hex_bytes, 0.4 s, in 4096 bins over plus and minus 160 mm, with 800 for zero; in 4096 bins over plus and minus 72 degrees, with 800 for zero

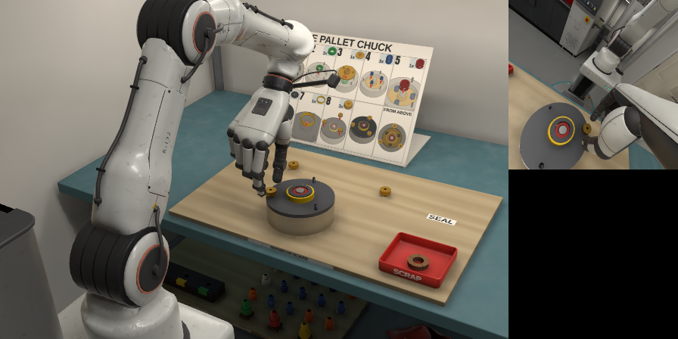R -7 674 1153, 0 100 1, -56 1 -83, 22, tips 21 36 177, 22 97 178, 9 62 105, -14 57 93, -30 55 84. Base. Camera 776, -3 49 87, 100 6 0

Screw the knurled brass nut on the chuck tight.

80F8157F78037FE2F4D628008008008008008008008008008017FE80E800800800800800800
